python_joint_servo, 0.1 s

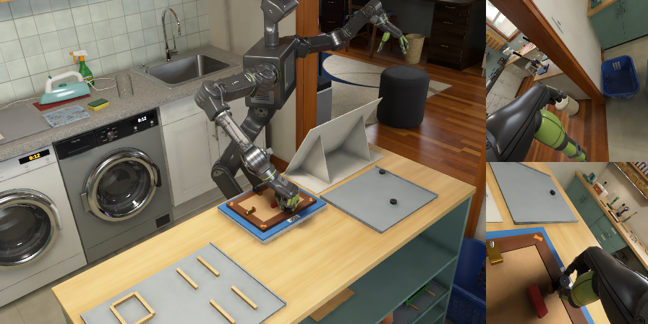R joints 61 113 -97 90 140 -29 -57, 260 -638 61, 0 -1 -100, 100 2 0, 9, tips 15 30 124, 15 63 125, 7 45 63, -10 42 57, -22 42 51. L joints 75 56 -36 101 66 -101 29, 508 338 331, 0 0 -100, -100 0 0, 96, tips 15 12 123, 21 -106 124, 4 -106 125, -13 -107 122, -28 -104 102. Torso joints 463. Base. Camera 629 -1969 1061, -32 80 -50, 94 34 -6
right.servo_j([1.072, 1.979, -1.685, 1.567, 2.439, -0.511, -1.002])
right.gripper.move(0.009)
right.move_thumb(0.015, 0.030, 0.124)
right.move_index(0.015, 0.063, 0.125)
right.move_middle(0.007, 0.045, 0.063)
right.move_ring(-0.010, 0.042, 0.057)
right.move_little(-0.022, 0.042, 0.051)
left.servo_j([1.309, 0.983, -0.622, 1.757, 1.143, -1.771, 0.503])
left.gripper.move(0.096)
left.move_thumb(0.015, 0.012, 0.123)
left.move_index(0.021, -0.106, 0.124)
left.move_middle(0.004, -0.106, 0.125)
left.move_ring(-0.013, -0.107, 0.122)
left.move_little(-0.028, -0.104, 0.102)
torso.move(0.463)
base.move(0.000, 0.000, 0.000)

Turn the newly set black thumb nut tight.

right.servo_j([1.074, 1.978, -1.686, 1.562, 2.440, -0.518, -1.006])
right.gripper.move(0.000)
right.move_thumb(0.016, 0.040, 0.121)
right.move_index(0.017, 0.053, 0.123)
right.move_little(-0.021, 0.041, 0.051)
